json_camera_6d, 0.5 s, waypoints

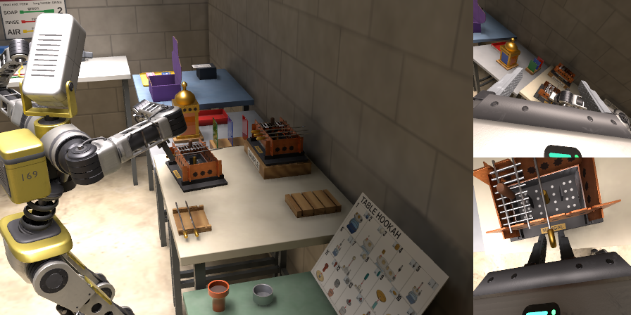R -247 -7 1903, 39 77 51, 35 38 -85, 23. L -536 -350 1777, 81 -1 58, 58 4 -81, 110. Base. Camera 1705, -1 -91 -41
{"right": {"position": [-0.247, -0.007, 1.903], "rotation": [0.851, -0.511, 0.123, 0.354, 0.383, -0.853], "gripper": 0.023}, "left": {"position": [-0.536, -0.350, 1.777], "rotation": [0.016, -0.999, -0.043, 0.582, 0.044, -0.812], "gripper": 0.110}, "base": [0.000, 0.000, 0.000]}

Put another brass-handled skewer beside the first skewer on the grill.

{"right": {"position": [-0.244, -0.031, 1.882], "rotation": [0.851, -0.510, 0.123, 0.354, 0.383, -0.854], "gripper": 0.023}, "left": {"position": [-0.535, -0.350, 1.777], "rotation": [0.016, -0.999, -0.043, 0.582, 0.045, -0.812], "gripper": 0.110}, "base": [0.000, 0.000, 0.000]}
